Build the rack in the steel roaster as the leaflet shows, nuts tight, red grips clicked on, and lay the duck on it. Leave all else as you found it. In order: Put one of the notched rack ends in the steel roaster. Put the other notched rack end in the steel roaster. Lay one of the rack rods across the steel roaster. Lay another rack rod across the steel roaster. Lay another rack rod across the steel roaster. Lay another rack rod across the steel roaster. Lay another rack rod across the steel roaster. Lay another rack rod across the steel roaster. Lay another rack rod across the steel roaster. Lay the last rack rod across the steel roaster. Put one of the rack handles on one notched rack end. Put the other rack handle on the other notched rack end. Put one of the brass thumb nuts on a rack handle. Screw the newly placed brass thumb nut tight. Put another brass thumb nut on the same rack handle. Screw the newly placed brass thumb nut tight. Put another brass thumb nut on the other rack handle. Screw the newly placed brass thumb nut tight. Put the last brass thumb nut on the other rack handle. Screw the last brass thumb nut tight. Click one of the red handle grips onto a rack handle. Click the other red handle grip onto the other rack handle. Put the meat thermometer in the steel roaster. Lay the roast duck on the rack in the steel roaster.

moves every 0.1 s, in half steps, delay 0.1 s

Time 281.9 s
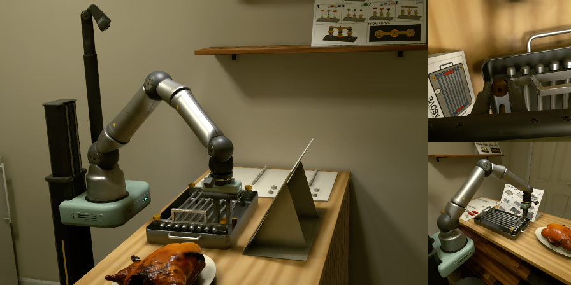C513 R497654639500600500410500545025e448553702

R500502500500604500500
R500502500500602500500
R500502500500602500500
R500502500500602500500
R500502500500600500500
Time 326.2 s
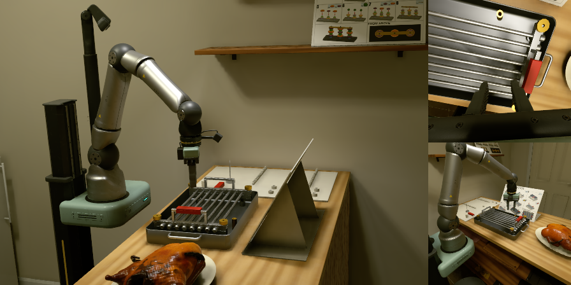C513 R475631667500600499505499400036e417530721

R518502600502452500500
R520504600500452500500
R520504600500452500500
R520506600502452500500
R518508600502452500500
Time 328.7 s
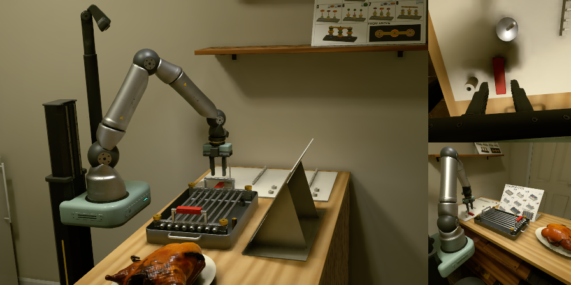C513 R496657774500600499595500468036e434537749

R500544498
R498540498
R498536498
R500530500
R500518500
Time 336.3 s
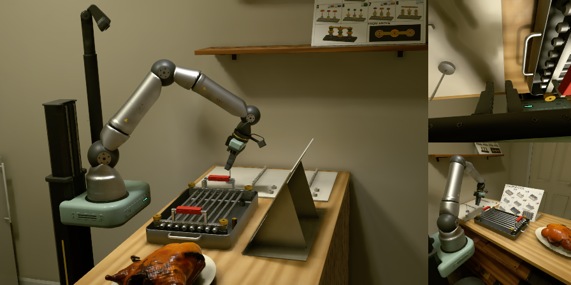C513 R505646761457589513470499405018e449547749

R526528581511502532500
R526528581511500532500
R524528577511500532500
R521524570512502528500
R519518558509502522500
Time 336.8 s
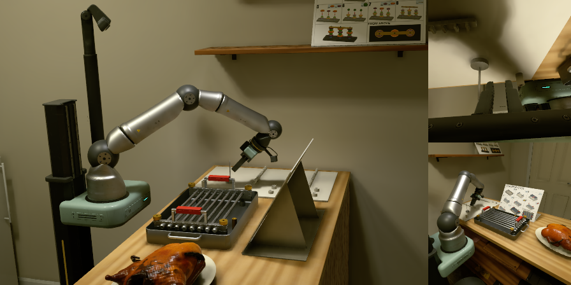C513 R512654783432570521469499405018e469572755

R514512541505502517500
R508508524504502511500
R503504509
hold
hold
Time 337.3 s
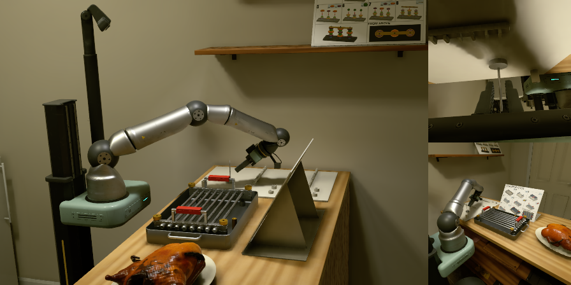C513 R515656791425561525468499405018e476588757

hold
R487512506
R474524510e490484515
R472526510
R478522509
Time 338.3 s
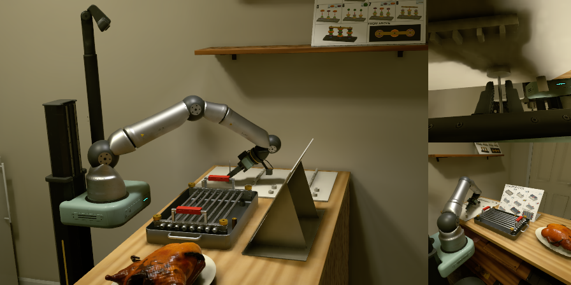C513 R507663794425561525468500405018e474584760

R500500500500500500482
hold
hold
hold
hold
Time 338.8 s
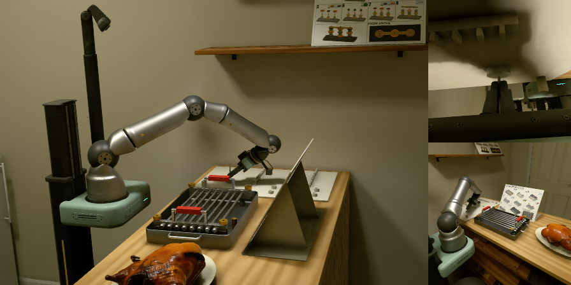C513 R507663794425561525468500405003e474583760

hold
Re504500490
Re508500473
Re511502459
Re513506456
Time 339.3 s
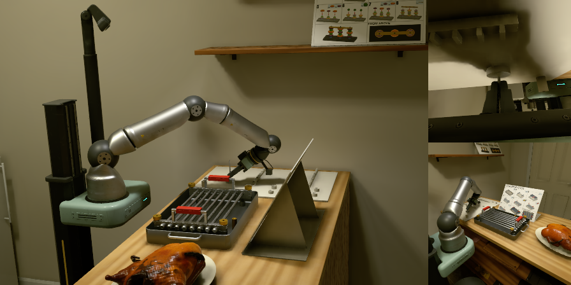C513 R507663794425562525468500405003e474583757

Re511508455
Re511510457
Re511514457
Re511516457
Re511520457
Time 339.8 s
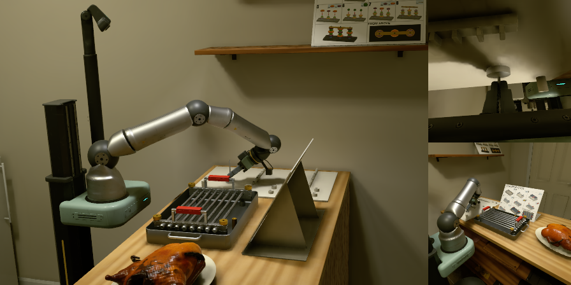C513 R507663794425562525468500405003e478586745

Re511522459
Re510524463
R500496500499500496500e503508470
R500488500498500489500
R500486500495500479500
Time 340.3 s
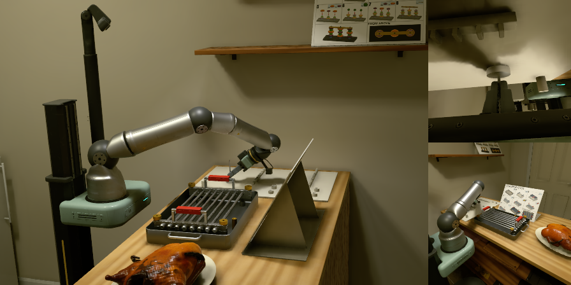C513 R507663794427564524468500405003e480591735

R502492500490500472500
R502496498489502468500
R502496500489502466500
R502496498490500464500
R502498500489500466500
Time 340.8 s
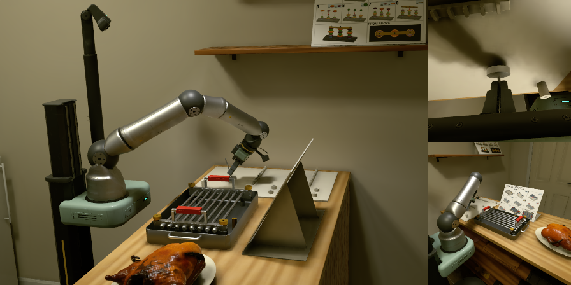C513 R507661794445582519467500405003e473575734

R502500500489500466500
R502500498489500466500
R502500500489502466500
R502500500489502466500e459454516
R502500500489500466500
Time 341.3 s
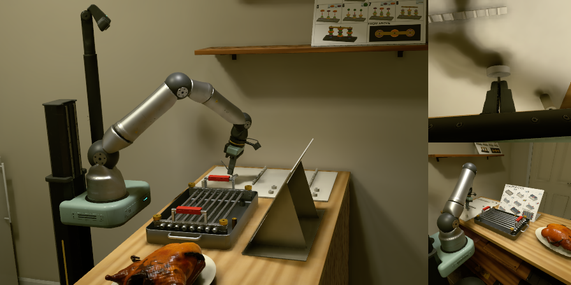C513 R508661794479597509467502406003e462559737

R502502498489500466500
R500502498487500466500
R500502500487500466500
R502504500490502464500
R502506498490502464500
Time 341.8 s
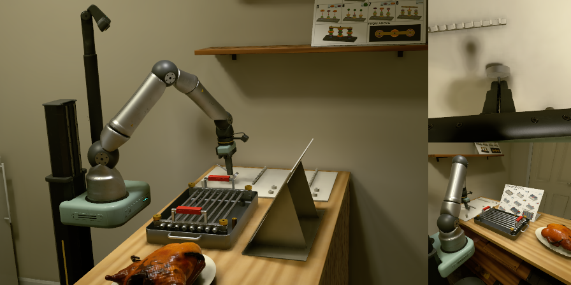C513 R508662793512599498468502405003e450548746

R502506498489500466500
R502506500489500466500
R500506498487502466500
R500506500487502466500e463498565
R502508500489500466500
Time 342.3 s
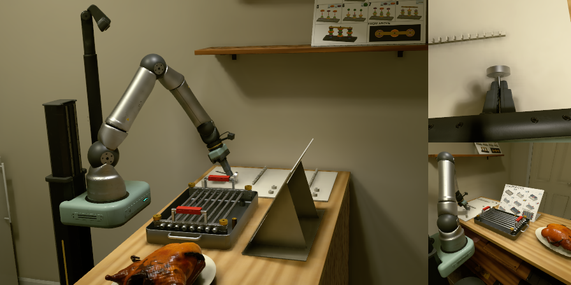C513 R508664793544589488468503405003e438543761

R502508498489500466500
R500506500489502466500e483514554
R502504500489502466500
R502504498492500472500
R502502500495500479500
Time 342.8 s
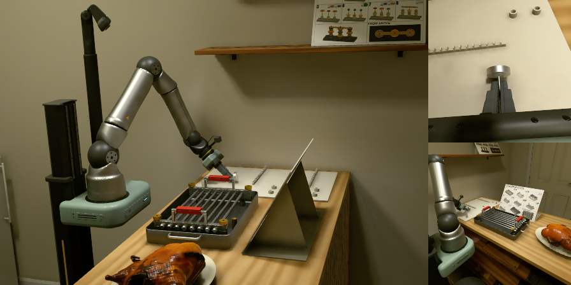C513 R509666793569570480469503405003e432546777

R502502500496502487500
hold
hold
hold
R500502500
R500504500
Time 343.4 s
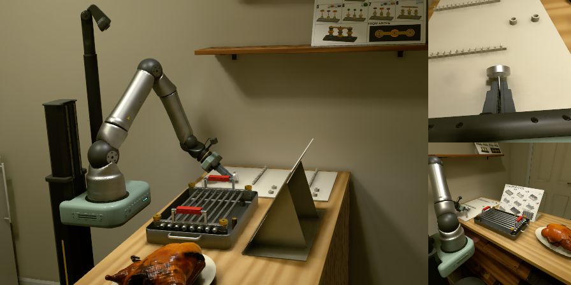C513 R509666793574564478468504405003e432548781

R500506500
R500508500
hold
R500502500
hold
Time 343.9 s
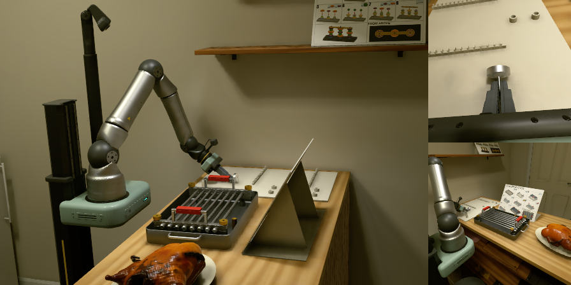C513 R509667793574564478468504405003e433549781

hold
R500500500500500500515
hold
hold
hold
R496496501
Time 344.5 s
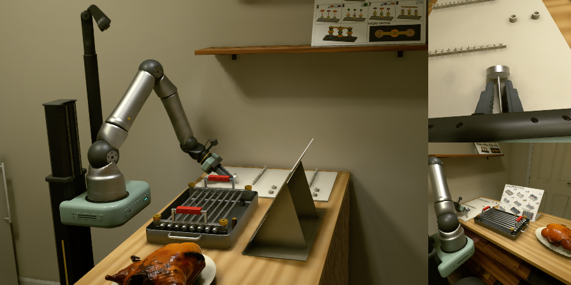C513 R509668793574564478468504405018e433549781

R479482507
R464468510502500502500
R468470507504500511500
R486480502506500523536
R498490500507500530500
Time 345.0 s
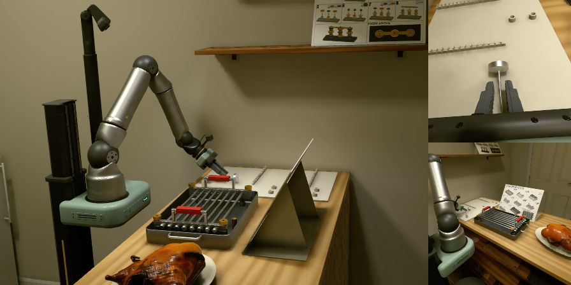C513 R503662795572567479468504405018e428544778

R504496499509498534500
R509500497511498534500
R511498498511500534500
R511498498511500534500
R511498498511498534500
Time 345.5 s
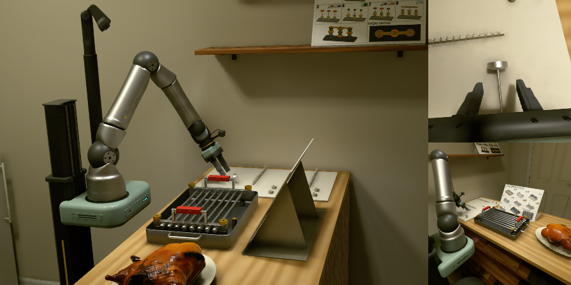C513 R504661794548587486467502405054e432540765

R509498495510498536500
R509498497510500536500
R509496497510500536500
R506496499513498534500
R507494497513498534500
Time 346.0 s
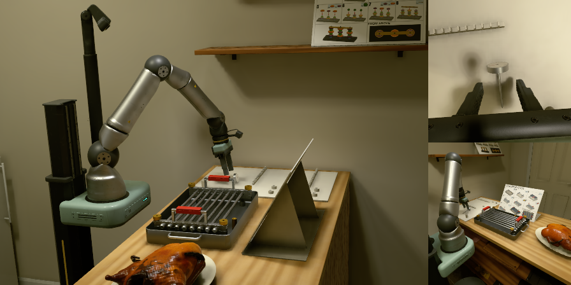C513 R507660793516599495467501406054e445544750

R509494497511500534500
R509494497511500534500
R509494497511498534500
R509492497511498534500
R509492497511500534500
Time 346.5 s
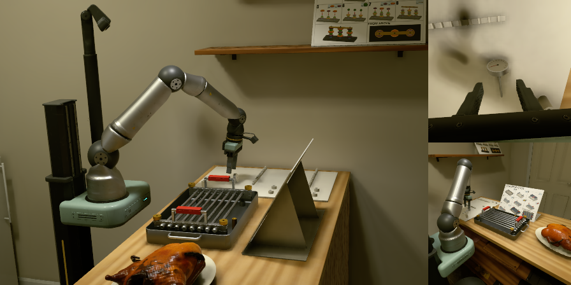C513 R509658793483598507468501405054e457554741

R509492495511500534500
R509492497511500534500
R509492497509500532500
R507492497508500526500
R504494499505500517500
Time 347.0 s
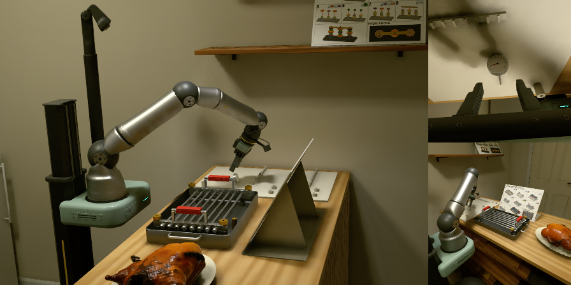C513 R512655792453587516468500405054e469568738

R502496500502500511500
R502500500501498506500
hold
R500500500
hold
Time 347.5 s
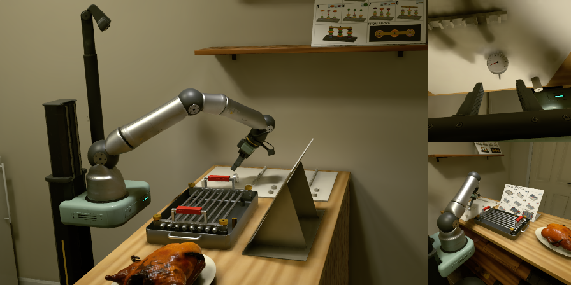C513 R513654792444581518469500405054e473574738

R500504500
R502520500500502500500
R502536500
R502542500e513524494
R502538500
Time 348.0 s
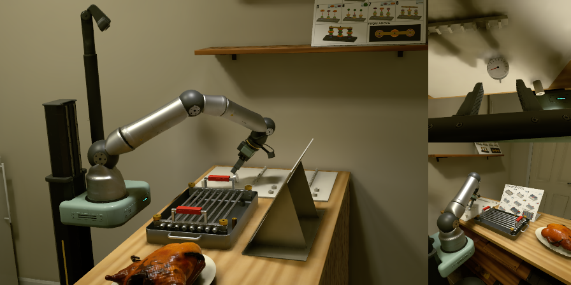C513 R513658792444581519468500405054e474576738

R502534500
R500528500
R500516500
hold
hold
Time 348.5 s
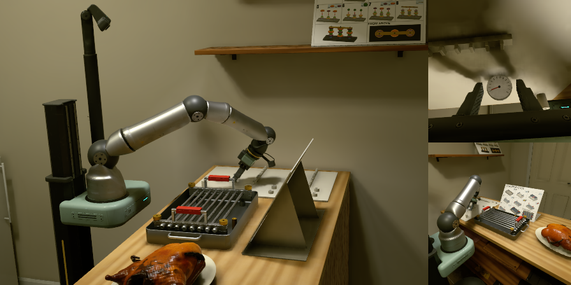C513 R513667792444581519468500405054e476581738

R500500500500500500460
R500500500500500500460
R500500500500500500460
R500500500500500500490
R500500500500500500490
R500500500500500500490
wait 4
R500474500
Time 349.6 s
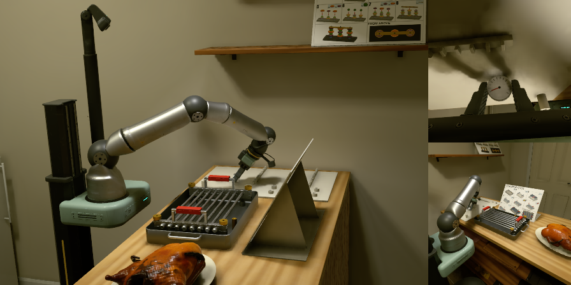C513 R513667792444581519468500405038e476581738

R501448496500500498500
R503436482496500487500
R505434468491500478500
R506432460490500472500
R509434455489500468500
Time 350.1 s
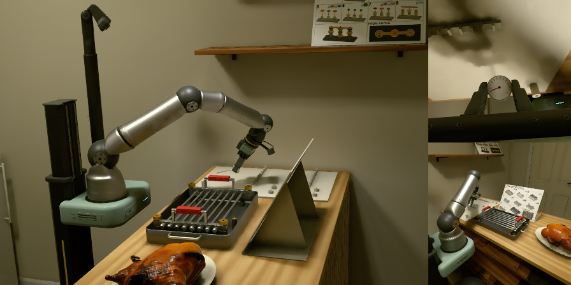C513 R513656789450585517468500405038e470569736

R508434453489498468500
R508434453489498468500
R510432453489500468500
R509432455489500468500
R509438457489498470500
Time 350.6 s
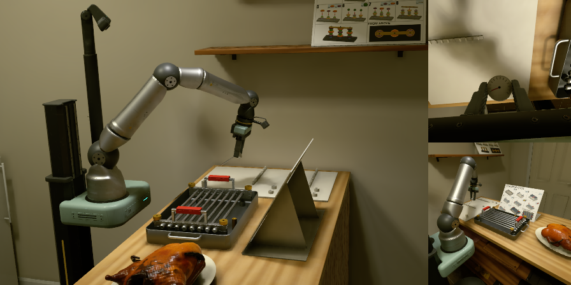C513 R516635775481598506468500405038e451548733

R508444463490500472500
R507456471493500479500
R503468478494500487500
R504484488497500493500
hold
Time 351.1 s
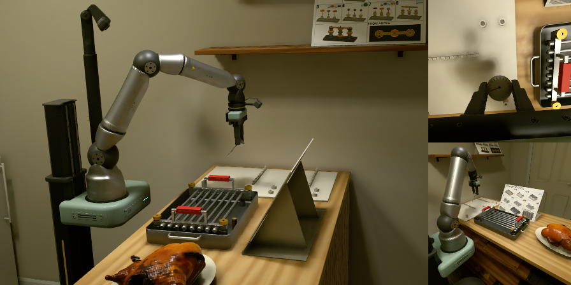C513 R518621766504600498469500405038e436537733

hold
hold
B500497500
B500488500
B500474500
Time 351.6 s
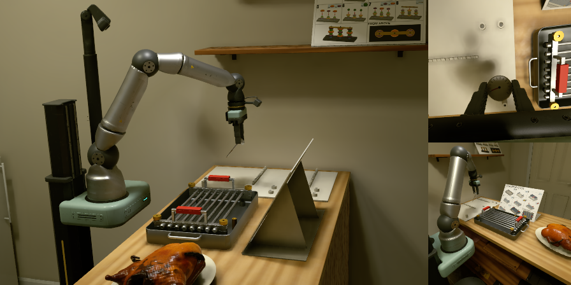C513 R518621765505600498469500405038e435537732

B500461500
B500451501
B499445501
B499441501
B500440500
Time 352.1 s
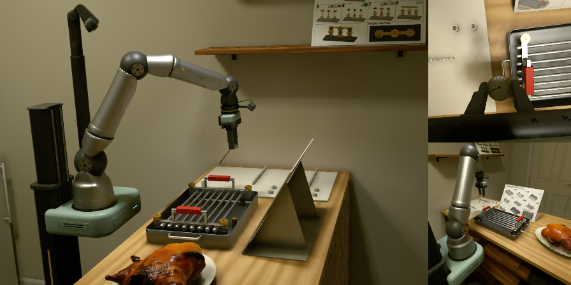C513 R509621742505600498469500405038e428537711

B500442500
B500447501
B500456501
B499467500
B499479500
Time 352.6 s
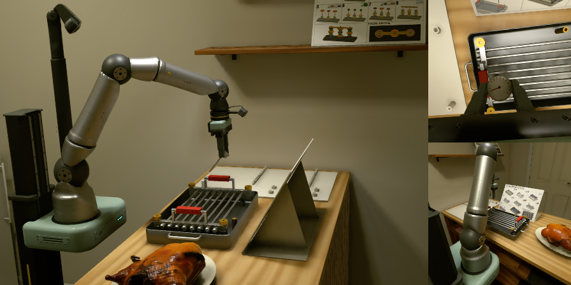C513 R501621715505600498469500405038e418537682

hold
hold
hold
hold
hold
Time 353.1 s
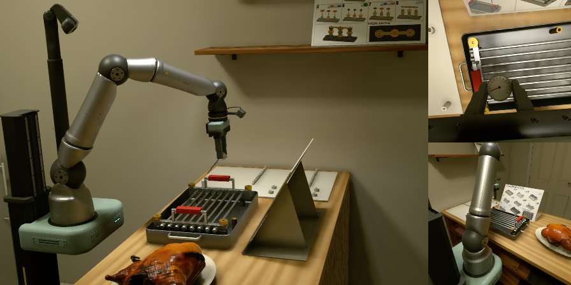C513 R499621711505600498469500405038e416537678

hold
R502504486497500491500
R505510472495500483500
R504514460492500474500
R508518451489500468500
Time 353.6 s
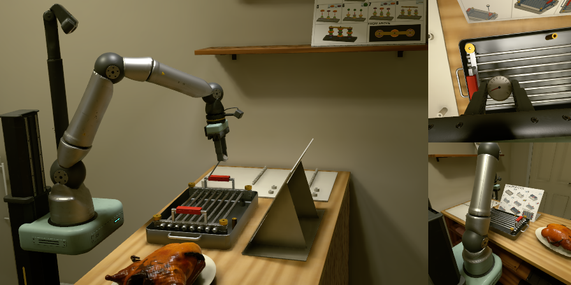C513 R500622707514599495469500405038e413535677

R509518447489500466500
R509516445489500466500
R509516445487500466500
R507516446487498466500
R506514448489498466500
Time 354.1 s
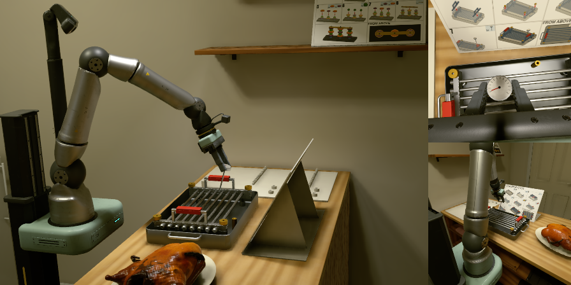C513 R502627693542590486469500405038e402530679

R505512454491500470500
R504510466492500476500
R504508476495500483500
hold
R501500496
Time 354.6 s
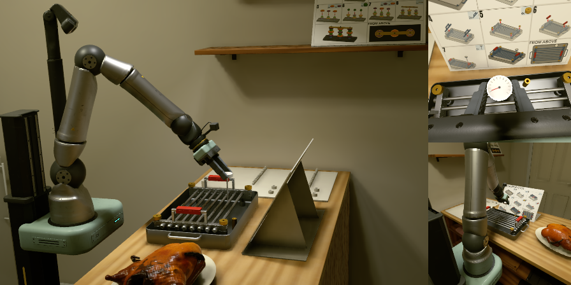C513 R503630682563575480470500405038e397529682

hold
hold
R503502480
R509504459
R512506441
R513508433
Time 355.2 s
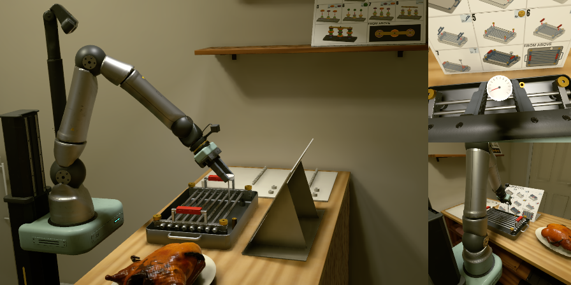C513 R505631676564575480470500405038e398529681

R513512433498500500500
R512516441
R508522463
R503526482
R501518494
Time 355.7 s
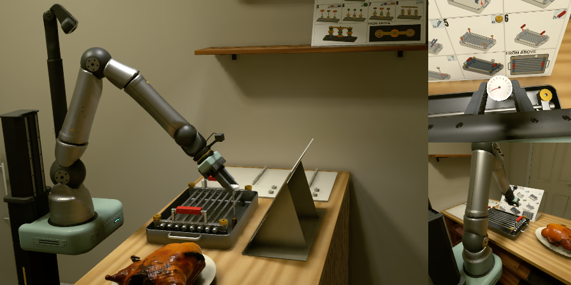C513 R508636661564574480470499405038e403531677

hold
hold
hold
R500502500
R500504500
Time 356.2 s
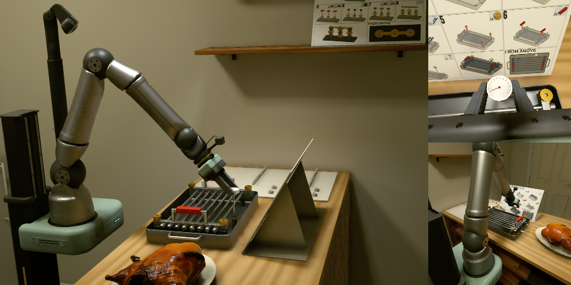C513 R508637661564574479470499405038e405531677

R500506500
R500508500
R500508500
R500508500
R500506502
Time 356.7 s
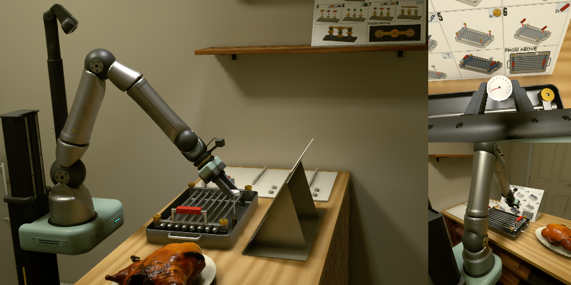C513 R508639661564574479470499405038e406532677

hold
hold
hold
R500514500
R500526500
R500530498
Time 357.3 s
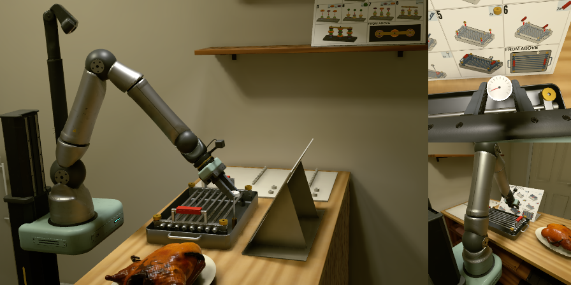C513 R508641661564574479470499405038e407532676

R500528500
R500528500
R500526498
R500516500
hold
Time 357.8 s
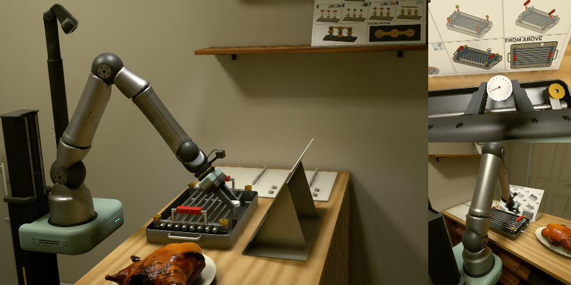C513 R508649661564574479470499405038e413535671

hold
hold
R500500500500500500500
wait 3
R500500500500500500518
hold
hold
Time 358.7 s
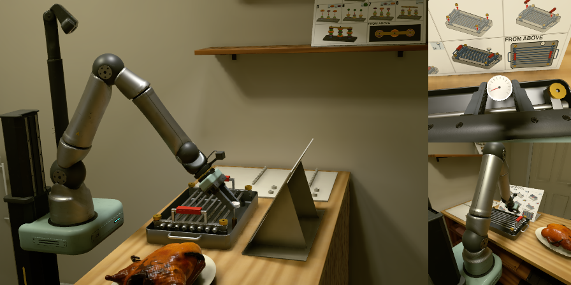C513 R508649661564574479470499405040e413536671

hold
R500492500
R500470500500502502500
R500456498495504503500
R497462495489510506500
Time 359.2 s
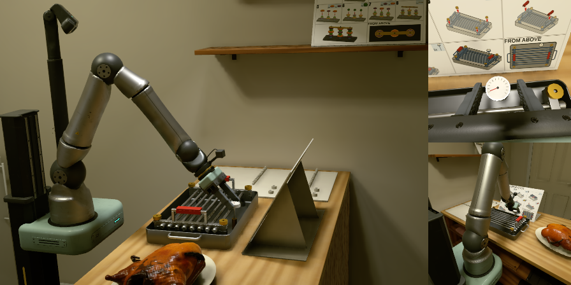C513 R508647661563574479469499405056e411534673

R495476493486516510500
R493482493484518512500
R480482485483512517500
R458478471481498529500
R436476455477486541500
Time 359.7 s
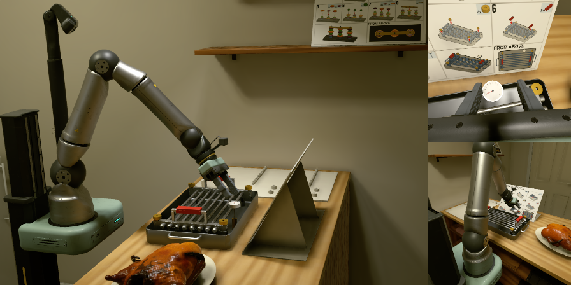C513 R505639659552576462460483410056e408533680

R427476450474480544500
R426478445473480542500
R423484439469480540500
R424490435472480538500
R431498440480478537500
